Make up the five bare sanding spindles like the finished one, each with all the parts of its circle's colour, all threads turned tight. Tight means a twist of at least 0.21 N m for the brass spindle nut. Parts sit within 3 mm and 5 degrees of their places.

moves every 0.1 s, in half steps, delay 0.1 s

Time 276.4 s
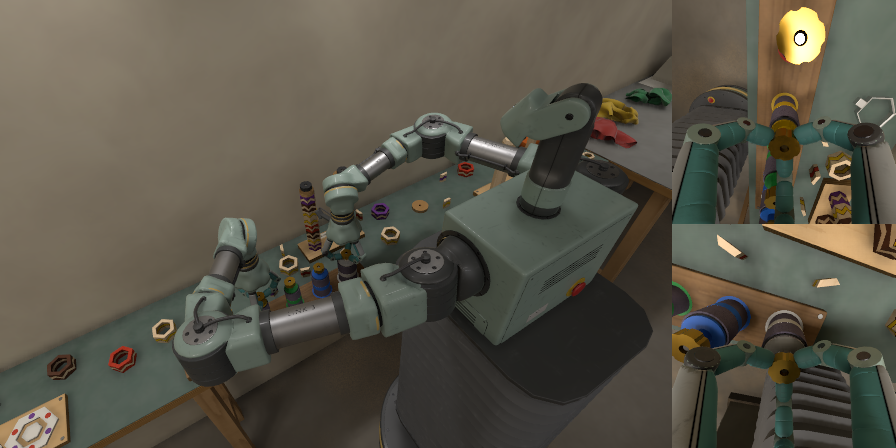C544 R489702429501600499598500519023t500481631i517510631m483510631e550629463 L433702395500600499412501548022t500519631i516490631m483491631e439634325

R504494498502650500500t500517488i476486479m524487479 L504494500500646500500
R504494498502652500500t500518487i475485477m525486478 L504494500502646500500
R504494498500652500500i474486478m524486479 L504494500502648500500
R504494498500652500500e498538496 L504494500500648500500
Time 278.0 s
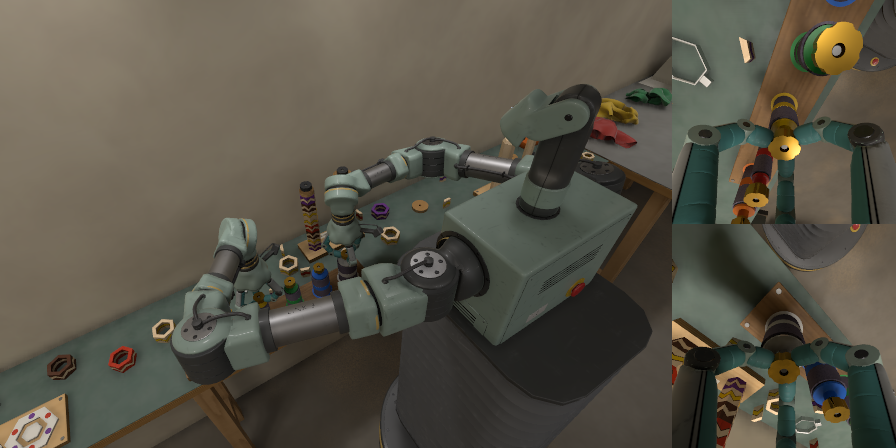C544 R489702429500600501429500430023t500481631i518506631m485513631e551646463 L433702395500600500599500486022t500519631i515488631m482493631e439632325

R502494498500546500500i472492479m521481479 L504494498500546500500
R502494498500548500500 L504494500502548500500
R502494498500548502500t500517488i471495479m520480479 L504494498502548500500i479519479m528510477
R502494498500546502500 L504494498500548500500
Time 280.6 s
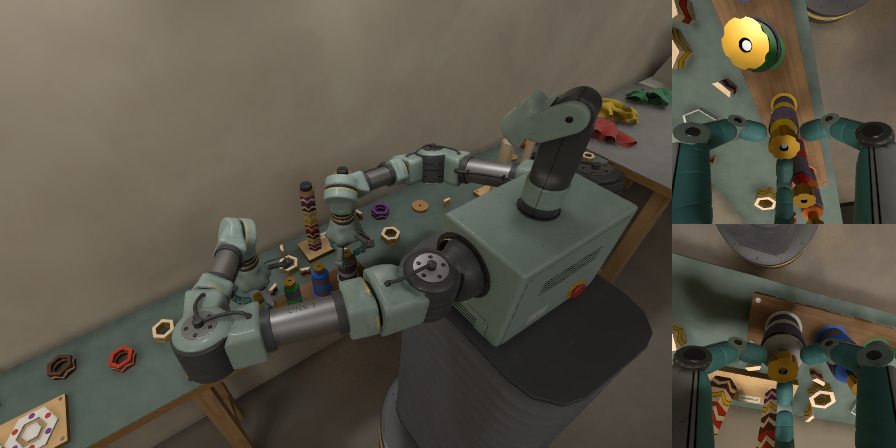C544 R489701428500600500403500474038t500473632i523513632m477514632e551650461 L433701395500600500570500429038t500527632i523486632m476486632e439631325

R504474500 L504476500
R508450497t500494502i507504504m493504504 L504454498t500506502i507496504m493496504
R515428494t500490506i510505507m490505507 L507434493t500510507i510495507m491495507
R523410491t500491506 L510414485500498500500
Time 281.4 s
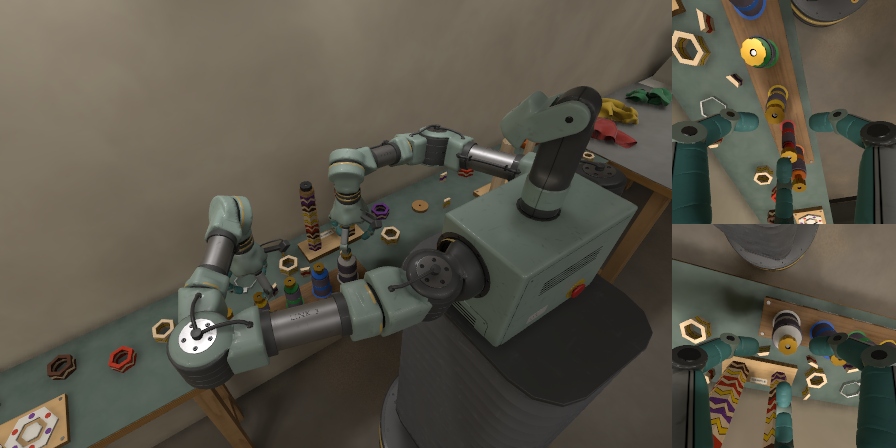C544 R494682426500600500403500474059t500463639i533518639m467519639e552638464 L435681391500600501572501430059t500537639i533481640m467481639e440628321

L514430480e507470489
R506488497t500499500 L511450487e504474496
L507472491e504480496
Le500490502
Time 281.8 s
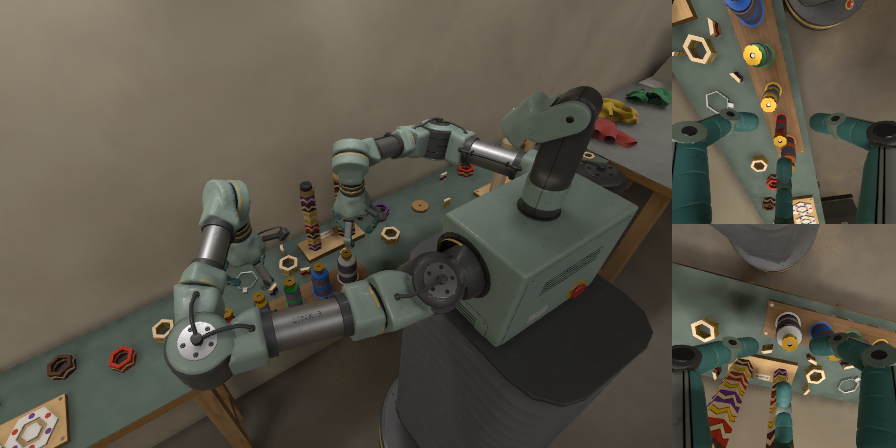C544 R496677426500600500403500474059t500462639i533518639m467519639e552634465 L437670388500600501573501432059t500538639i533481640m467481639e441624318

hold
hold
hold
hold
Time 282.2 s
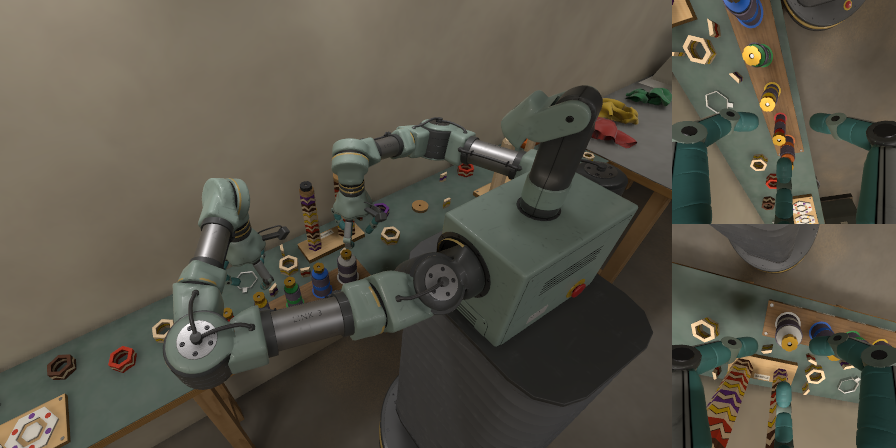C544 R496677426500600500403500474059t500462639i533518639m467519639e552634465 L437669388500600501573500432059t500538639i533481640m467481639e441623318

hold
hold
hold
hold
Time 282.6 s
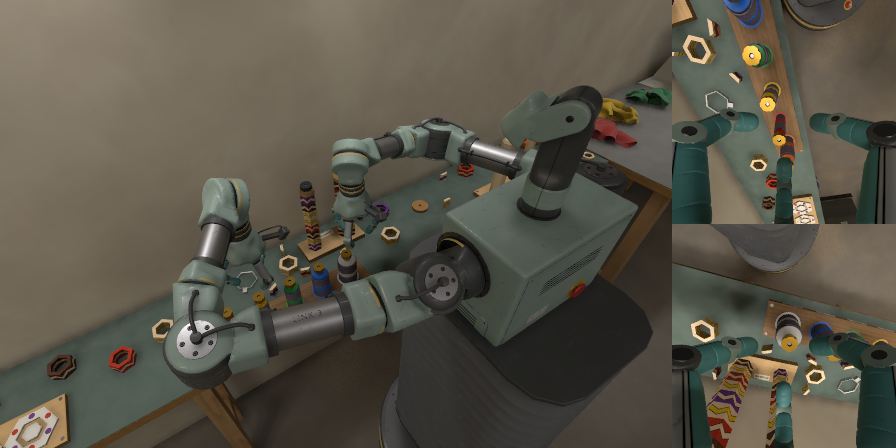C544 R496677426500600500403500474059t500462639i533518639m467519639e552634465 L437669388500600501573500432059t500538639i533481640m467481639e441623318

hold
hold
hold
hold
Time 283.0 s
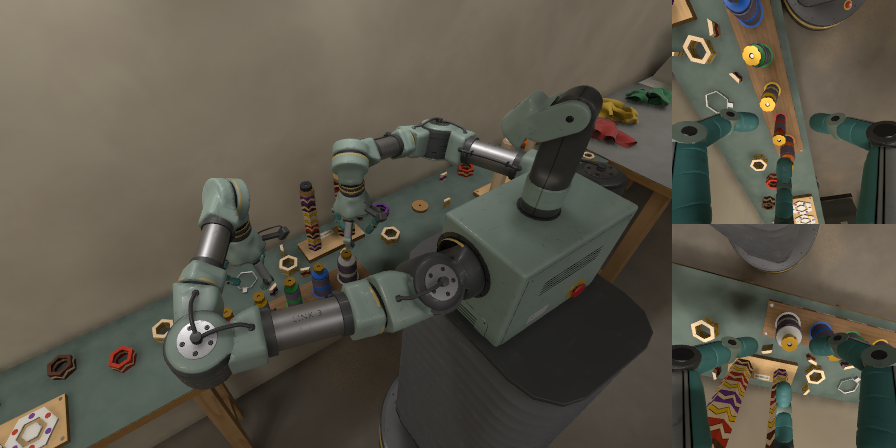C544 R496677426500600500403500474059t500462639i533518639m467519639e552634465 L437669388500600501573500432059t500538639i533481640m467481639e441623318

done
